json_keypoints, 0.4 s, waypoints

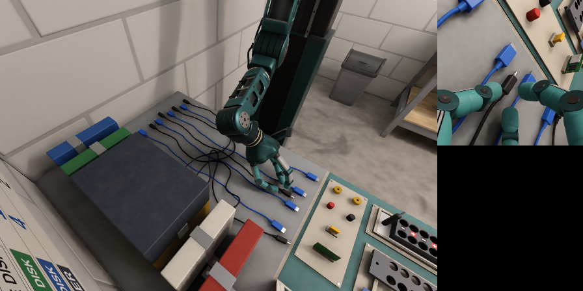R 392 222 31, 12 75 -65, 91 18 38, 22, tips 0 -19 153, 16 9 152, -17 10 152. Base. Camera 740 236 542, -53 -36 -77, -59 81 3
{"arm": {"points": [376.7, 132.2, 109.7, 372.7, 217.8, 23.2, 410.6, 225.5, 39.0], "thumb": [0.0, -19.0, 152.7], "index": [16.3, 9.4, 152.3], "middle": [-17.1, 9.9, 152.0]}, "base": [0.0, 0.0, 0.000]}

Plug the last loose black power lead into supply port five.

{"arm": {"points": [378.5, 151.9, 97.3, 374.7, 237.6, 10.8, 412.5, 245.2, 26.7], "thumb": [0.0, -18.9, 152.7], "index": [16.7, 9.3, 151.7], "middle": [-17.7, 9.9, 152.5]}}
